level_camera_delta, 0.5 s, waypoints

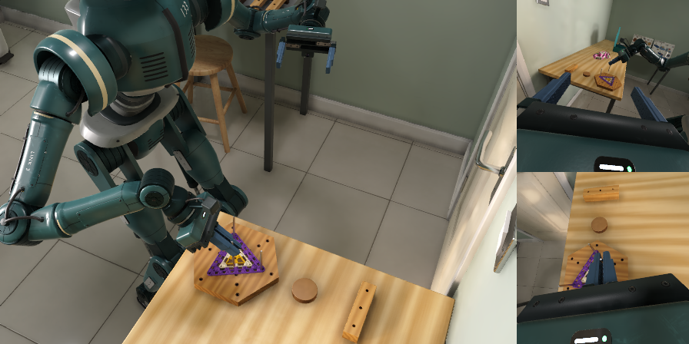R -53 903 629, 67 72 -15, -22 0 -98, 4. L 109 767 1073, -19 13 -97, -98 1 20, 110. Base. Camera 1834, 0 73 68, 100 0 0

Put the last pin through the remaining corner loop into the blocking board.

R446528509500498500497 L500500500 B500500500
